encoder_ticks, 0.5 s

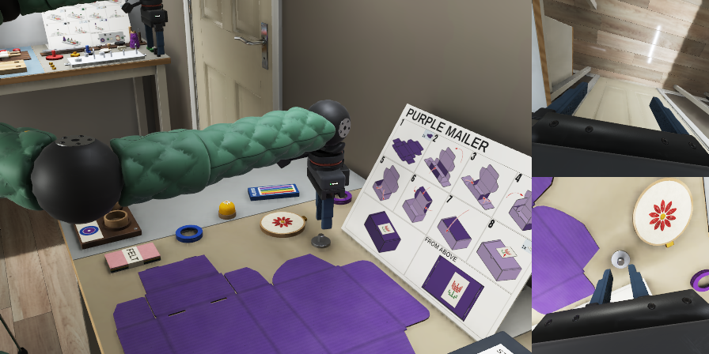R joints 91 58 -97 80 -88 84 -144, 872 -539 61, 0 0 -100, 26 97 0, 29. L joints 99 58 -89 95 95 -98 37, 810 415 233, 0 0 -100, 0 100 0, 110. Torso joints 550. Base. Camera 321 -1417 647, 39 81 -43, 90 -44 -1
3087,2713,948,2955,1042,3005,413,29,3178,2710,1036,3125,3133,932,2469,110,550,0,0,2048

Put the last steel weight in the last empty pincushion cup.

3087,2713,949,2958,1042,3005,415,29,3178,2710,1036,3125,3133,932,2469,110,550,0,0,2048
